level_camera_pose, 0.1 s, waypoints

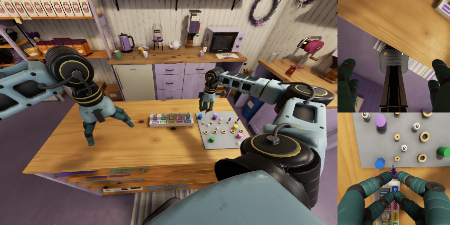R 219 492 493, -1 100 -2, 4 -2 -100, 5, tips 19 -9 131, 19 12 131, -19 6 131, -19 -6 131. L -200 324 225, 0 100 0, 84 0 54, 112, tips 19 66 131, 19 -66 131, -19 -66 131, -19 66 131. Head -33 47. Camera 637, 0 73 68, 100 0 0
R555623373499600498504498400005t500500500i500500500m500500500r500500500 L450581306500600500584500554112t500500500i500500500m500500500r500500500 E500500

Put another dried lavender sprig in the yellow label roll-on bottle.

R531619375499600500505500400000t500504498i500493498m500493497r500508497 L450581306500600500584500555112 E504501
